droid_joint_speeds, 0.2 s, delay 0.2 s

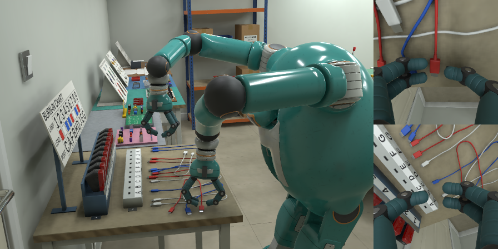R joints 104 52 -87 98 101 -78 -87, 473 -105 179, 2 2 -100, -89 45 -1, 19, tips 0 -19 130, 12 17 131, -12 17 131. L joints 96 41 -105 116 73 -67 89, 367 97 14, 11 11 -99, -98 19 -9, 22, tips 0 20 130, 12 -19 131, -12 -19 131. Torso joints 479. Base. Camera 521 1140 587, -11 -95 -29, -99 12 -4

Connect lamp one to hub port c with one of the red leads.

[0.00, 0.00, 0.00, 0.00, 0.00, 0.00, 0.00, 0.85, 0.000, 0.000, 0.000, 0.000, 0.000, 0.000, 0.000, 0.000, 0.000, -0.03, -0.01, -0.02, -0.02, -0.04, 0.02, 0.00, 0.82, 0.000, 0.000, 0.000, 0.000, 0.000, 0.000, 0.000, 0.000, 0.000, 0.000, 0.000, 0.000, 0.00]
